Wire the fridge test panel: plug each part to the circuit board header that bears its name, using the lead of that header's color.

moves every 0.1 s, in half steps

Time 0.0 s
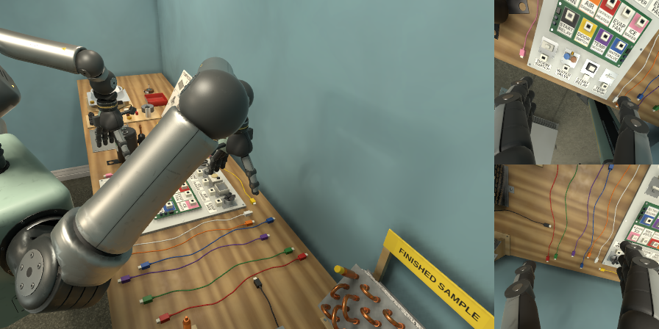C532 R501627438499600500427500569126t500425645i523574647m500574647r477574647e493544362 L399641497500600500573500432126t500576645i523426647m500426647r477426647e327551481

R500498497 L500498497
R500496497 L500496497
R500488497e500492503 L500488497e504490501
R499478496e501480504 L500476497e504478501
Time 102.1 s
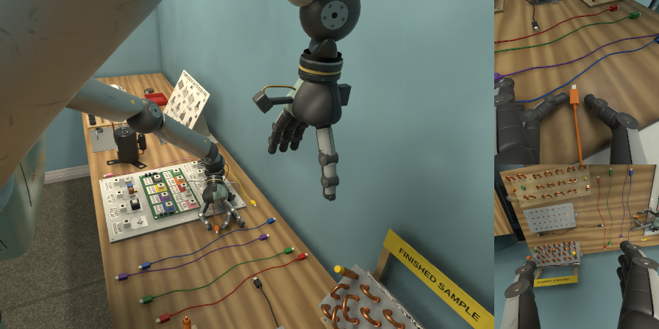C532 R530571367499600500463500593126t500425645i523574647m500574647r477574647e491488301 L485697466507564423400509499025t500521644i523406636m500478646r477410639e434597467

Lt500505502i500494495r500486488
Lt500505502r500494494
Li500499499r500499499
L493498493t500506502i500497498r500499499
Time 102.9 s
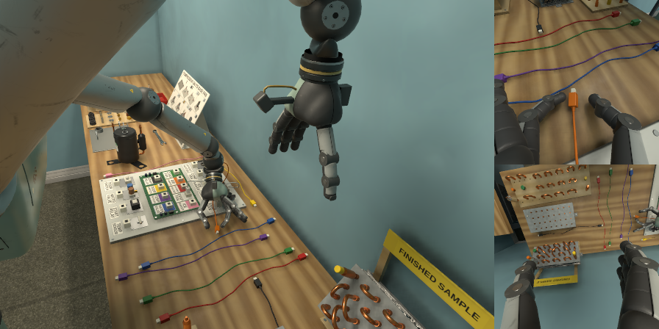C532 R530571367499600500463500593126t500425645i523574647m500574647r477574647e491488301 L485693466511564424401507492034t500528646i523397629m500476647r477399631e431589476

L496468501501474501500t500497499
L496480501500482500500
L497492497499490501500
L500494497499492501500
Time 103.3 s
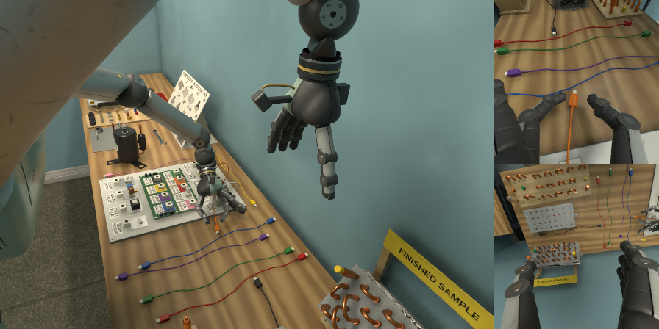C532 R529570367499600500463500593126t500425645i523574647m500574647r477574647e491488301 L484689467521564426403506478032t500526645i523397629m500476647r477399630e421584484

hold
hold
hold
hold
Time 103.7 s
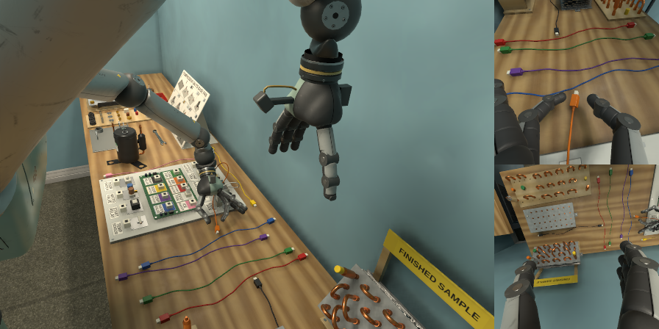C532 R530571367499600500463500593126t500425645i523574647m500574647r477574647e491488301 L485689467522564427403506476032t500526645i523397629m500476647r477399630e420584484

L503514497510504501500
L510530496517510503500
L511534494513508501500
L506530497507504501500
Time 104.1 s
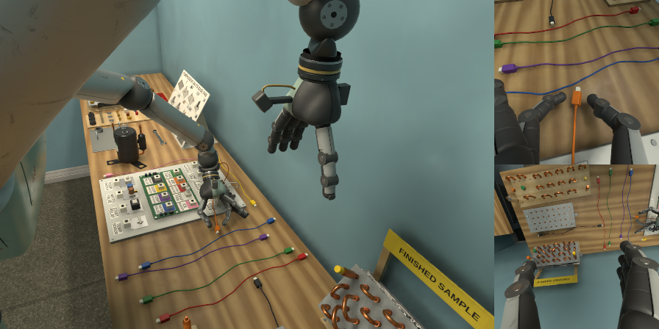C532 R530571367499600500463500593126t500425645i523574647m500574647r477574647e491488301 L487694467518570431402507481032t500526645i523397629m500476647r477399630e425586481

L499522499
L497514497
hold
L497506497
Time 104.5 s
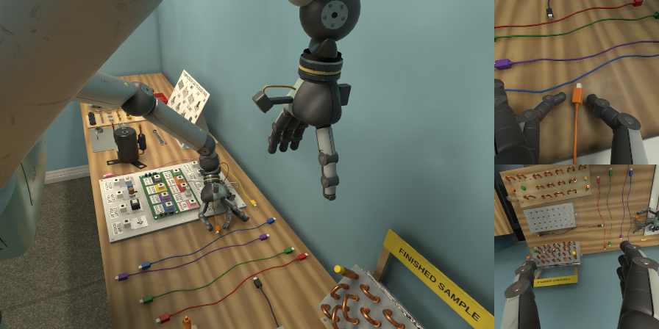C532 R530570367499600500463500593126t500425645i523574647m500574647r477574647e491488301 L487697467517570431402506482031t500525644i523397629m500476647r477399630e427588478

hold
Lt500501501
Lt500500501m500503500r500499499
L497504497t500496501m500506500
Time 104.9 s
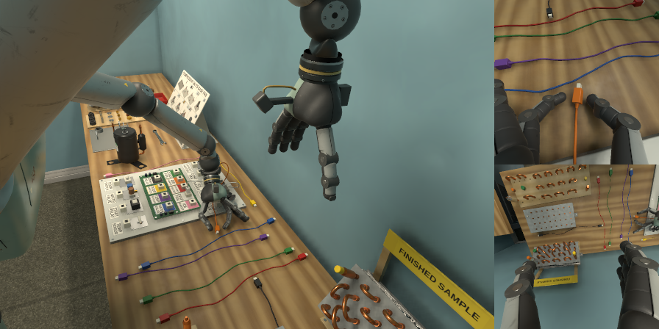C532 R530571367499600500463500593126t500425645i523574647m500574647r477574647e491488302 L487697467517570431402506482031t500525644i523397629m500476647r477399630e427589478

L497502497t500492501m500509500
Lt500489500m500506499r500498498
Lt500494500m500506500
Lt500493500m500505500
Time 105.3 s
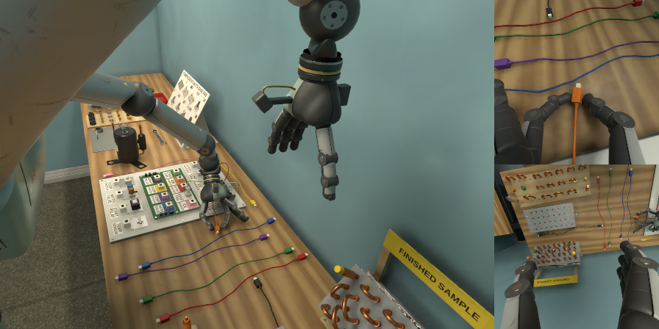C532 R530571367499600500463500593126t500425645i523574647m500574647r477574647e491488301 L486697467517571431402506482017t500519645i523397629m500484647r477400631e427588478

Lt500494498i500501501m500507498r500498498
Lt500479491i500505504m500527486r500501500
Lt500473487i500506505m500534479r500504503
Lt500474486i500506505m500533479r500506504
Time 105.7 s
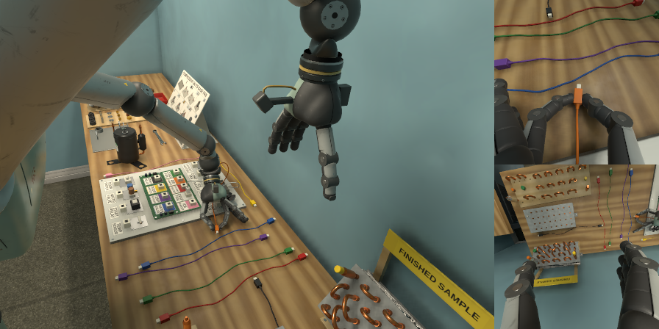C532 R530571367499600500463500593126t500425645i523574647m500574647r477574647e491488301 L487697467517571431402506482007t500515644i523400631m500490645r477402633e427588478

Lt500473486i500506505m500535477r500505504
Li500506505m500535478r500503502
Lt500475487i500507505m500534478r500502502
Li500507504r500503502
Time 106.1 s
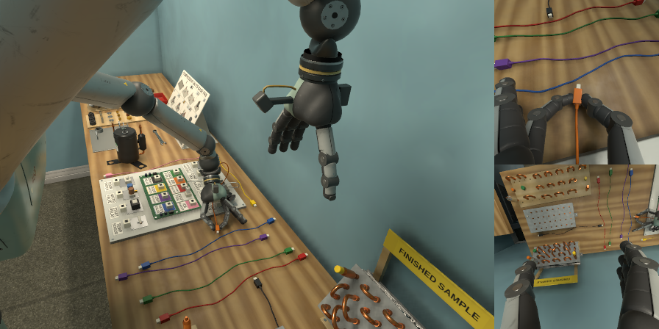C532 R530571367499600500463500593126t500425645i523574647m500574647r477574647e491488301 L487697467517571431402507482006t500514644i523406637m500490645r477408638e427588478

Li500506504m500534479
L497496497t500476487i500506504m500533479r500503502
L497472497i500507504
L497442497t500476488i500503502
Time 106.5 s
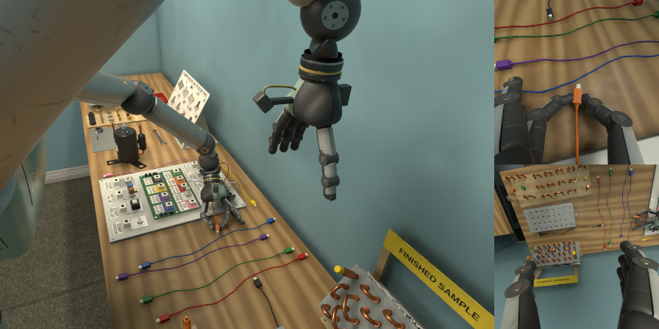C532 R530571367499600500463500593126t500425645i523574647m500574647r477574647e491488301 L487695467517571432402507482006t500514644i523415642m500490645r477412641e425586480

L497416497t500478489i500501500m500530482
L496404496t500484493i500502501m500522489r500499500
L497402497t500488495i500502501m500517492
L497404497i500503501e475438529
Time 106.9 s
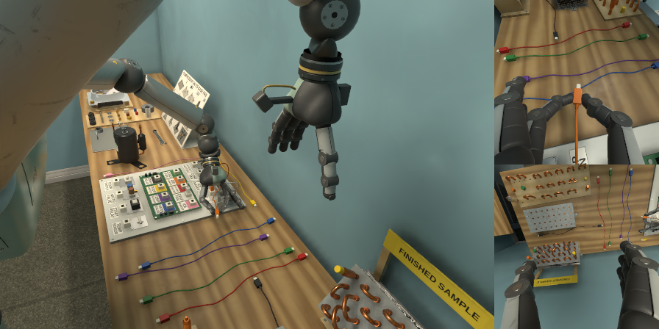C532 R530570367499600500463500593126t500425645i523574647m500574647r477574647e491488301 L486677467518571432402507481007t500514644i523418644m500490645r477413641e417573490

L499418496t500489495m500515493r500501500
L499434496500502500500t500489496r500502501
L500462497i500502501r500503502
Li500502501m500516493r500504502
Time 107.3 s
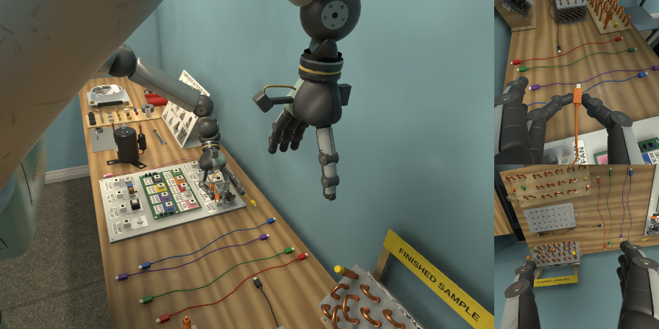C532 R530571367499600500463500593126t500425645i523574647m500574647r477574647e491488301 L487663467518571432402507482007t500515645i523421644m500489645r477414642e412564494

hold
Lm500515493r500501500
Lm500515494r500502501
hold
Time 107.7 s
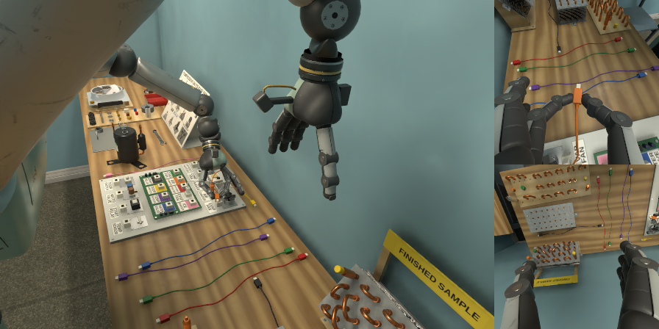C532 R530571367499600500463500593126t500425645i523574647m500574647r477574647e491488301 L487663467517571432402507482007t500515645i523422645m500489645r477418643e413565494

B498503496
Lt500490496m500514494r500502501 B491510484
Lr500501500 B482521467
L491496497t500491496m500513494 B475532451
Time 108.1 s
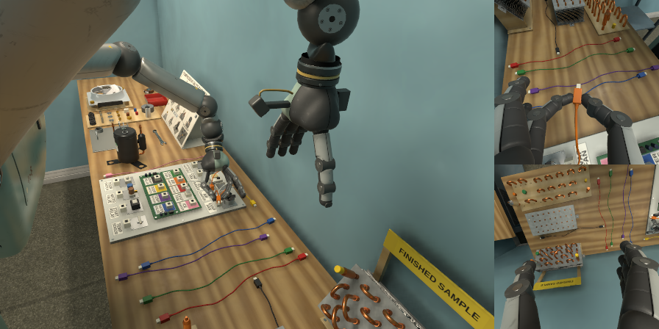C532 R527571362499600500468500595126t500425645i523574647m500574647r477574647e483488299 L488663464513571431401506487008t500515645i523422645m500489646r477420645e414565495

Lm500513495r500501500 B469540441
Lt500491497m500512495r500502501 B466544435
B465545433
B468542436
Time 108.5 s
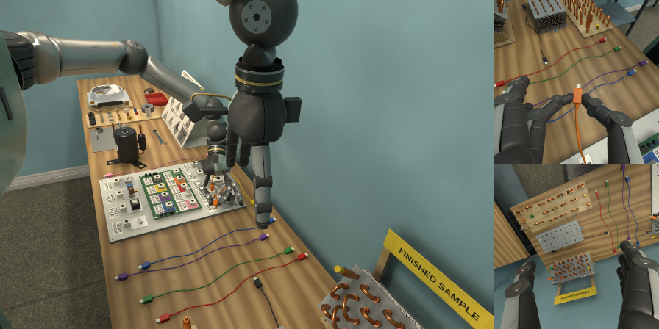C532 R505570350500600500486500599126t500425645i523574647m500574647r477574647e452488295 L486663457501571429400507506008t500515645i523422645m500489646r477422645e421564501

B473535446
B480526460
Lt500492497m500511496 B488515476
Lm500510496
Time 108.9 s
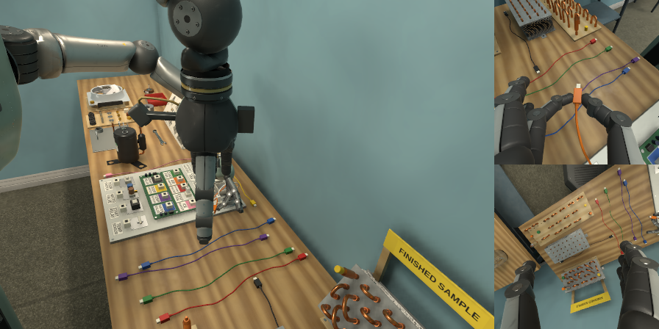C532 R492570344499600500499500600126t500425645i523574647m500574647r477574647e432488296 L487663452492571430402507519008t500515645i523422645m500489646r477422645e428565503

Lt500493497
hold
Lm500509496
hold
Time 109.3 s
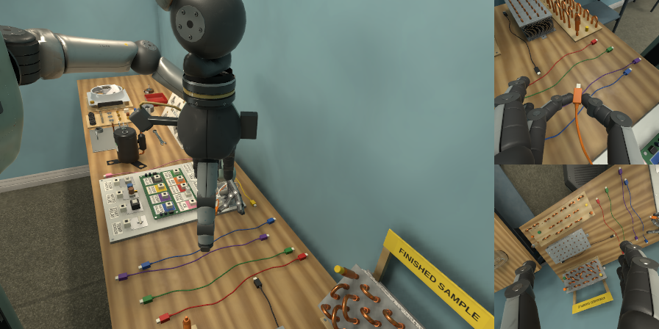C532 R493571342499600500499499600126t500425645i523574647m500574647r477574647e432488295 L488663450491571430402506519008t500515645i523422645m500489646r477422645e428565503

hold
Lt500492497m500511496
Lm500512495
hold
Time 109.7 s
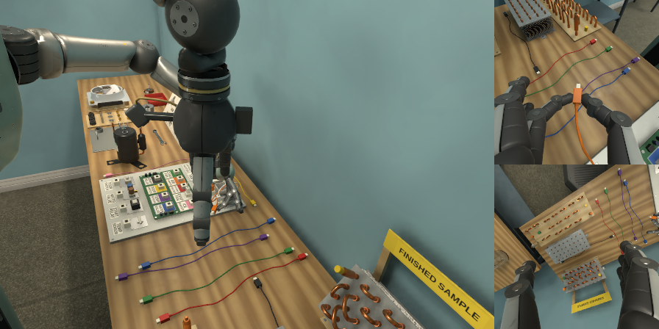C532 R492570344499600500499500600126t500425645i523574647m500574647r477574647e432488296 L487663452492571430402507518008t500515645i523422645m500489646r477422645e428565503

hold
hold
hold
L490492510508504497500t500489495i500499499m500515493r500499499
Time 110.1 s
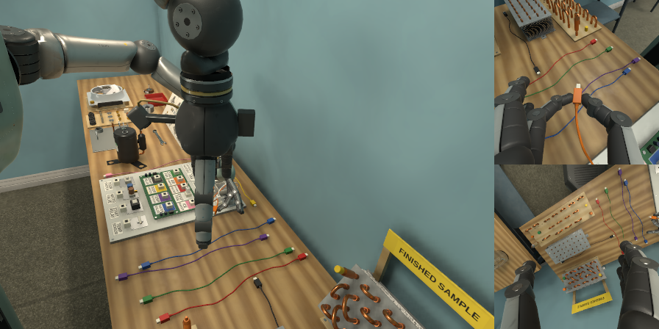C532 R492571343499600500499500600126t500425645i523574647m500574647r477574647e432488296 L487663451492571430402507519008t500515645i523422645m500489646r477422645e428565503

L486488520515512496500t500483492i500498499m500525487r500497498
L482486527521522493500t500479489m500530483r500498499
L479488530527532490500t500479489i500499500
L478490534530538487500t500477488i500501500m500533480r500501501
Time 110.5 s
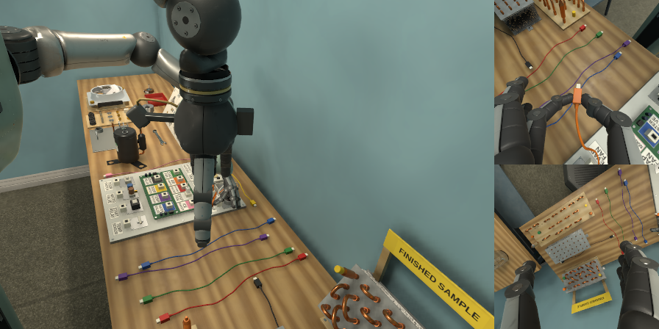C532 R492571343499600500499500600126t500425645i523574647m500574647r477574647e432488296 L484661458486581443406508534006t500514644i523420644m500489645r477420644e429558503

L475490537530540487500t500473485m500538474
L471490541529542484500t500477488i500503501m500533480r500503501
L470492543527542481500
L470492546525542480500t500479490m500530483e485480516
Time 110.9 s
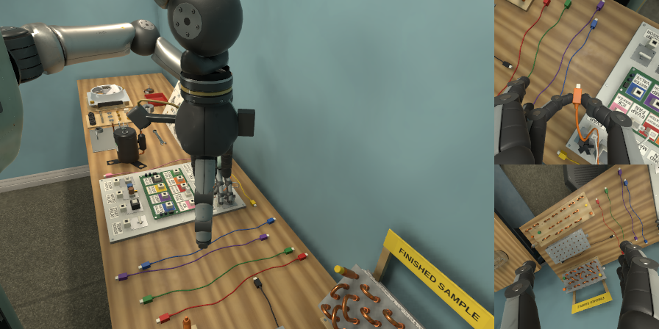C532 R492571343499600500499500600126t500425645i523574647m500574647r477574647e432488296 L479660466482591464420508560006t500514644i523422645m500490645r477423645e428550504

L471492544524542478500e473492522
L471494544521544476500r500499500e461500529
L467496546519544474500e451494533
L468494547518544473500e441498538
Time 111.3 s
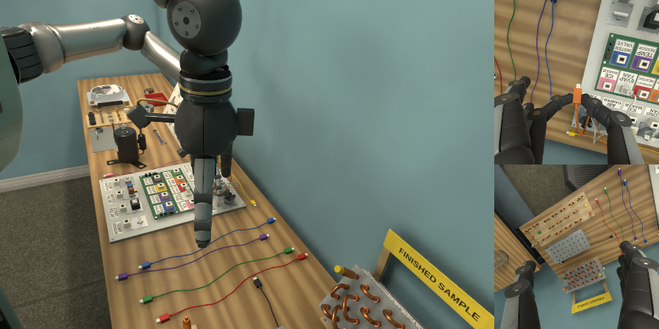C532 R492571343499600500499500600126t500425645i523574647m500574647r477574647e432488296 L472659478492599486449508585006t500514644i523423645m500489645r477422645e419548511

L468494547514544472500e427508538
L467498549511544472500
L468498550509542470500t500477488i500499500m500533480
L468498550508542469500t500479490m500530483
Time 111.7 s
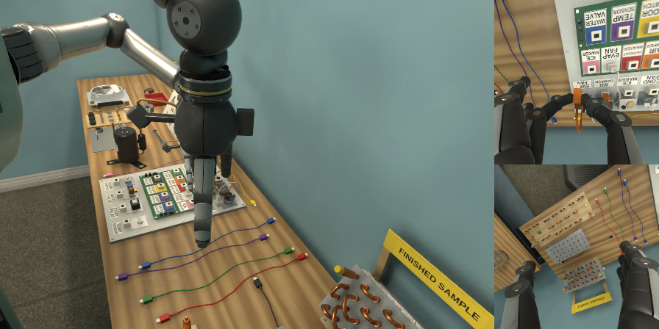C532 R492571343499600500499500600126t500425645i523574647m500574647r477574647e432488296 L466659489510599495481507598006t500514644i523423645m500490645r477422645e400550520

L468498550505544469500t500477488m500533480
L467500551502546469500
L467502551498546470500t500473485m500538474
L467504554495546470500t500477488i500501500m500533480r500501500
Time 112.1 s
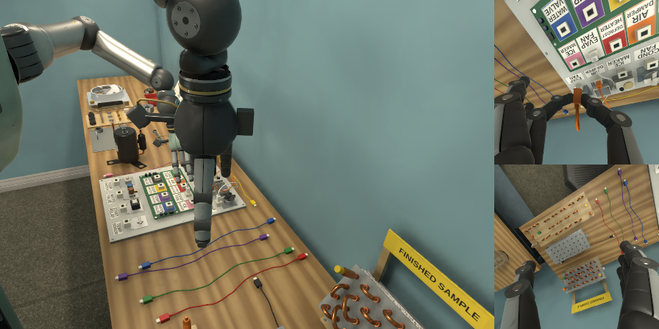C532 R492571343499600500499500600126t500425645i523574647m500574647r477574647e432488296 L460659501529595490515506599006t500514644i523422645m500490645r477422645e375554524

L470504554495546470500t500473485m500538474e422502497
L468506556494546472500t500478489i500502501m500532481r500502500
L468506556490546473500t500480490i500501500m500530483r500501500
L468510556488546475500i500499500r500499500
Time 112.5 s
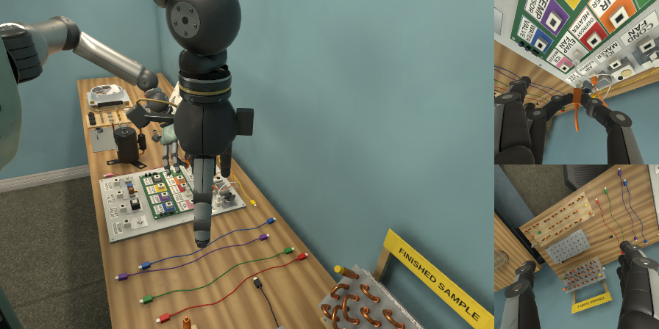C532 R492571343499600500499500600126t500425645i523574647m500574647r477574647e432488296 L454661511540588475544505589006t500514644i523423646m500489645r477424646e362554523

L470512557487546476500
L470516557486548478500
L470520557484548479500
L468526558488550486500
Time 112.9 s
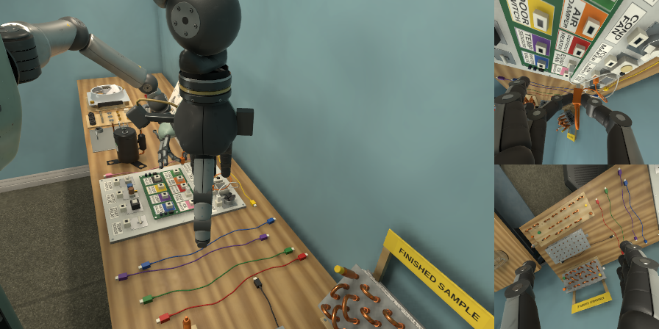C532 R492571343499600500499500600126t500425645i523574647m500574647r477574647e432488296 L447665525540576449576503565006t500514644i523422645m500489645r477423645e371555524

L470532557493548493500e613538490
L474540547496536496500t500477488m500533480e590560485
R496498496 L474550536499526499500t500471483m500541471
L480542520500512500500t500467479m500545464
